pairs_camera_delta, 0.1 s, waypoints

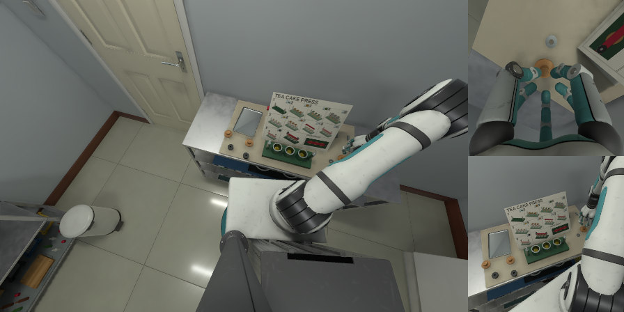R 663 -16 892, -1 41 91, 48 -80 36, 36, tips 0 -26 146, 25 -8 146, 15 21 147, -15 21 146, -25 -8 147. Base. Camera 920, 0 -40 -91

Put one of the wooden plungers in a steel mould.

position x=+10 y=+9 z=+20 rotation rx=+0.4 ry=+0.2 rz=-0.6 grip=+1 thumb thumb_x=+0 thumb_y=+0 thumb_z=+0 index index_x=+0 index_y=+0 index_z=+0 middle middle_x=+0 middle_y=+0 middle_z=+0 ring ring_x=+0 ring_y=+0 ring_z=+0 little little_x=+0 little_y=+0 little_z=+0 | base forward=+0 left=-1 turn_left=+0.0
